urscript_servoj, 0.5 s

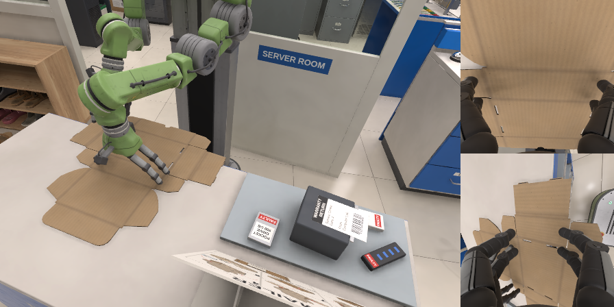R joints -25 -39 52 103 132 114 -15, 422 -90 62, 43 0 -90, -90 0 -43, 70, tips 18 -43 147, 18 43 147, -18 43 146, -18 -43 147. L joints -15 11 48 40 134 130 -122, 544 66 12, -9 1 -100, 0 -100 -1, 126, tips 18 96 131, 18 -96 133, -18 -97 132, -18 96 133. Torso joints 748. Base. Camera 955 466 573, -70 -21 -68, -33 94 6
servoj([-0.4414, -0.6860, 0.9157, 1.7958, 2.3005, 1.9838, -0.2614]) # right
rq_move(114) # right
set_thumb([0.018, -0.043, 0.147]) # right
set_index([0.018, 0.043, 0.147]) # right
set_middle([-0.018, 0.043, 0.146]) # right
set_ring([-0.018, -0.043, 0.147]) # right
servoj([-0.2680, 0.1930, 0.8361, 0.6951, 2.3319, 2.2763, -2.1267]) # left
rq_move(0) # left
set_thumb([0.018, 0.096, 0.131]) # left
set_index([0.018, -0.096, 0.133]) # left
set_middle([-0.018, -0.097, 0.132]) # left
set_ring([-0.018, 0.096, 0.133]) # left
set_torso([0.748])
set_base([0.000, 0.000, 0.0000])

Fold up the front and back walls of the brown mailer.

servoj([-0.8546, -0.7646, 0.7671, 1.8920, 2.1692, 1.9207, 0.1838]) # right
set_thumb([0.018, -0.044, 0.147]) # right
set_index([0.018, 0.044, 0.147]) # right
set_middle([-0.018, 0.044, 0.147]) # right
servoj([-0.2733, 0.2502, 0.7444, 0.6685, 2.3784, 2.2048, -2.0781]) # left
set_middle([-0.018, -0.098, 0.131]) # left
set_ring([-0.018, 0.095, 0.133]) # left
set_base([0.000, 0.000, -0.0005])
